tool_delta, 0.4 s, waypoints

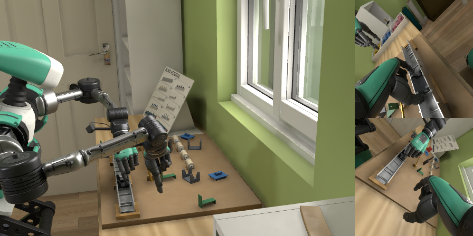R -78 545 1140, 16 99 3, -18 0 98, 44, tips 15 6 125, 15 87 125, 6 44 74, -10 40 66, -21 39 60. L -203 627 1362, 11 99 2, -18 1 98, 45, tips 15 -6 125, 14 -86 125, 6 -44 66, -10 -42 58, -22 -40 53. Base. Camera 686, -1 30 96, 100 4 0

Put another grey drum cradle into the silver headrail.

R500500499500499500499t500500500i500500500m500500500r500500500l500500499 L481500469499499500501t500499500i500498500m500501507r500502506l501501503 B500500500
